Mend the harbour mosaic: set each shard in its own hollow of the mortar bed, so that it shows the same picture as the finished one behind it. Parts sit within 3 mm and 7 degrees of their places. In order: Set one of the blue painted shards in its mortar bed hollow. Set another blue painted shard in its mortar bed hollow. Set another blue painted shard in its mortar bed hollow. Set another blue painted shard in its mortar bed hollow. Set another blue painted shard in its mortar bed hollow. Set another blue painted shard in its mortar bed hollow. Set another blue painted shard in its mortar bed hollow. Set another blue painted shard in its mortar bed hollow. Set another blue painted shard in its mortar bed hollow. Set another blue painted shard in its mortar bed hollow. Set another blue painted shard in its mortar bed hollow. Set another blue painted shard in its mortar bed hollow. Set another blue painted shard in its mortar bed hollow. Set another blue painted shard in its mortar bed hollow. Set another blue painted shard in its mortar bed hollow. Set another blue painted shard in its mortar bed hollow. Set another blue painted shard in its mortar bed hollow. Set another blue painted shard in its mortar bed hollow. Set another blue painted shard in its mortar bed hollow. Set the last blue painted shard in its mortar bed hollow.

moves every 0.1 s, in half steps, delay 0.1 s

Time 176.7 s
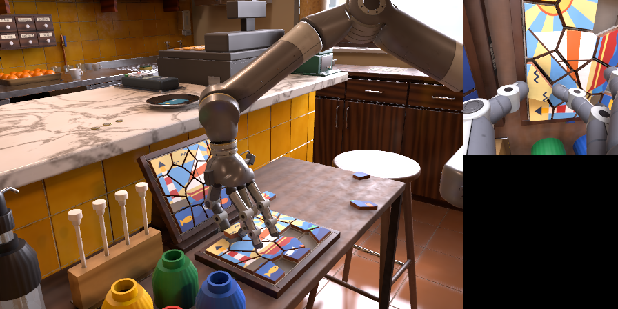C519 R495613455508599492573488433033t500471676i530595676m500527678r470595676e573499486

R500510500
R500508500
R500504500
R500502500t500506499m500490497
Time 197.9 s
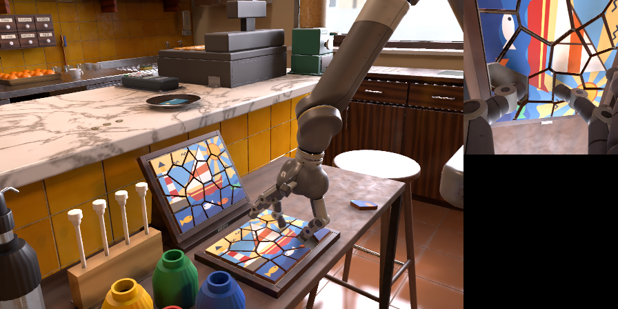C519 R531616458486598512425481563040t500467676i530599674m500531677r470603673e597467449

hold
R500492500t500499500
R500486500
R502482502i500510494m500501500r500508495
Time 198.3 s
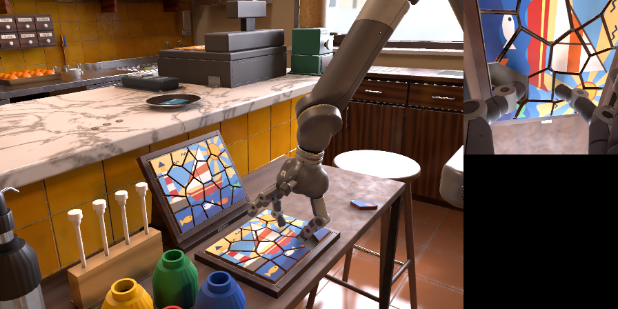C519 R531615458486598512425481563042t500466676i530601673m500531677r470605672e598467449

R504480504500498500500t500495500i500516490m500505500r500514491
R515482511498492500500t500492500i500518488m500509500r500514490
R530484522498484498500i500512491r500511491
R547488536496472496500i500508494r500508493
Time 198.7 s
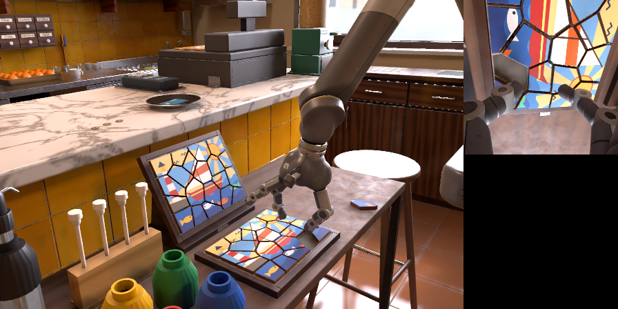C519 R534611461485598511421482558055t500460676i530619661m500538678r470619662e603464453

R561494547496464494500i500505496
R570498553496460494500
R574498556496456494500i500501499
R576500558499456492500r500501499
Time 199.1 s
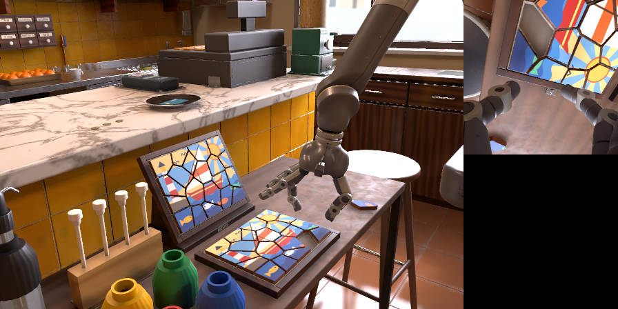C519 R549610472487599504406487532059t500458675i530623659m500540678r470624658e613459464

R580502560499454492500
R582504560499452492500
R587506565501450490500
R593510569501446490500
